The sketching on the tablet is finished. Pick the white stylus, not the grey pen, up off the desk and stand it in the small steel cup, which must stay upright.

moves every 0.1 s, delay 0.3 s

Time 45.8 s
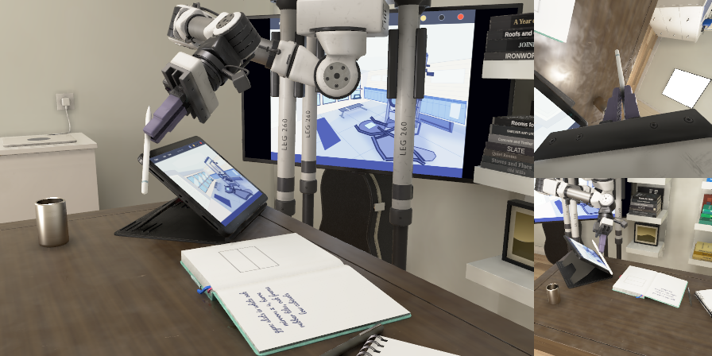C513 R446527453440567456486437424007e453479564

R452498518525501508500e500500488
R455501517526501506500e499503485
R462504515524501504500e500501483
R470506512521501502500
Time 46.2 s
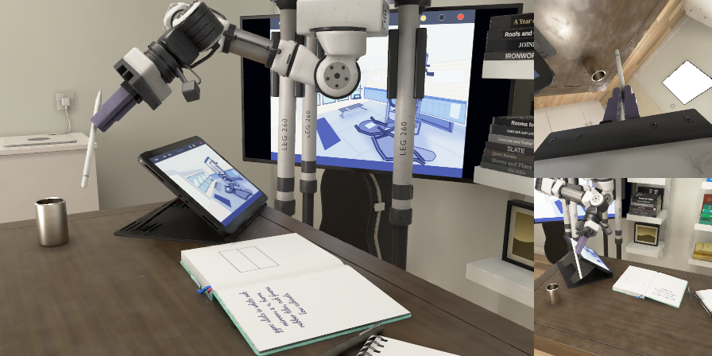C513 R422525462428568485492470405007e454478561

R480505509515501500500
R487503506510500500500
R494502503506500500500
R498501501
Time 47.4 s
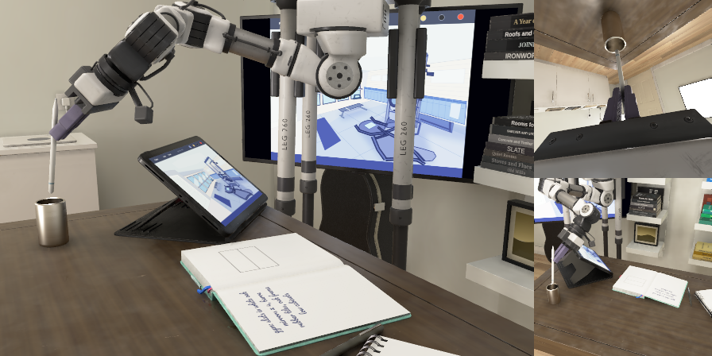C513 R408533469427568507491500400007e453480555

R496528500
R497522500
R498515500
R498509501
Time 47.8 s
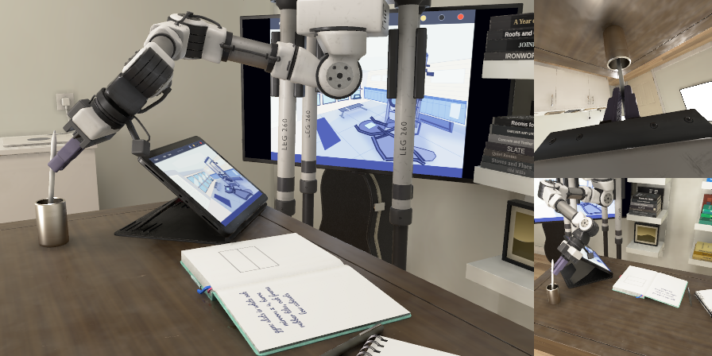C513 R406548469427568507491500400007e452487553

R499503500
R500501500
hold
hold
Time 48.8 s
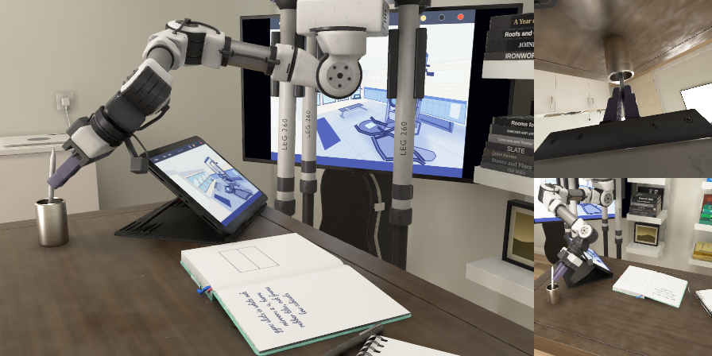C513 R406552469427568507491500400014e451489553

R500499500500500500540
R504494500500500500540
R509487499500500499540e501495501
R515477499500500499540e502490502
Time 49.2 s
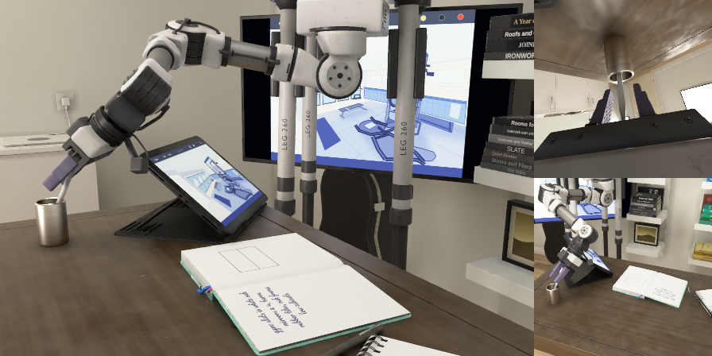C513 R406552469427568507491500400050e451489553

R518469499500500500531e504484501
R518464499e505481501
R516464499
R514463499
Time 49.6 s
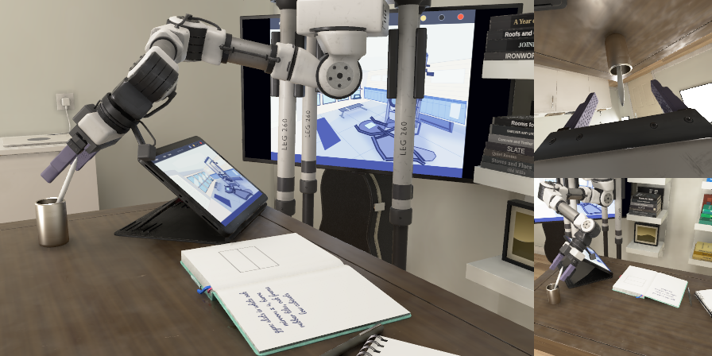C513 R411543469427568507491500400108e452484554

R513464498
R510469498
R507478499
R503489500
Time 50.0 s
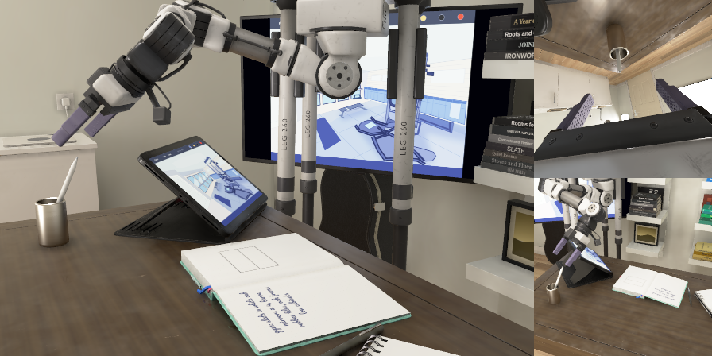C513 R417527468427568506491500400110e455476554

R501496500
hold
hold
hold
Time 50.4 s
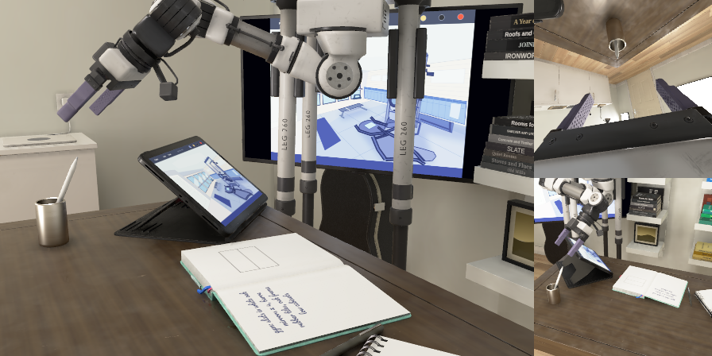C513 R419521468427568507491500400110e456473554

hold
hold
hold
hold
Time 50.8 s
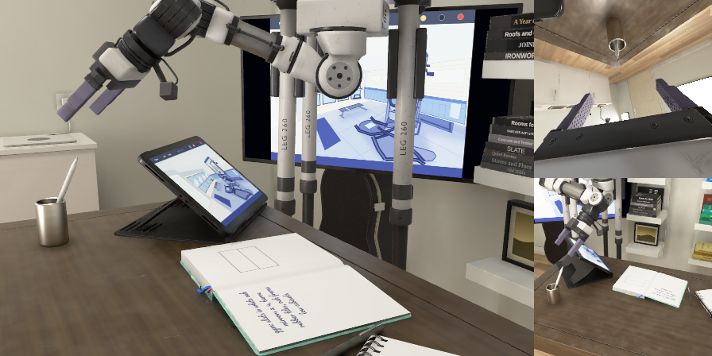C513 R419521468427568507491500400110e456473554

hold
hold
hold
hold
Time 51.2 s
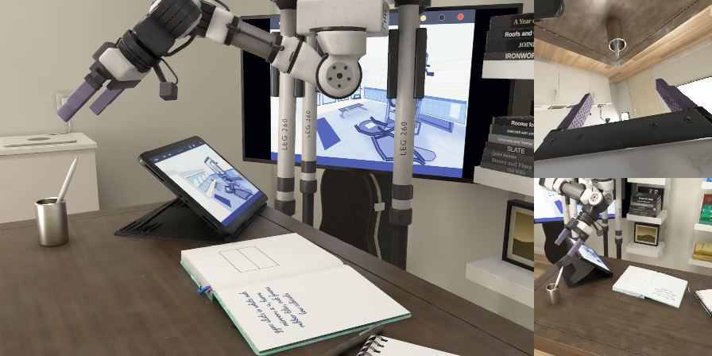C513 R419521468427568507491500400110e456473554

done
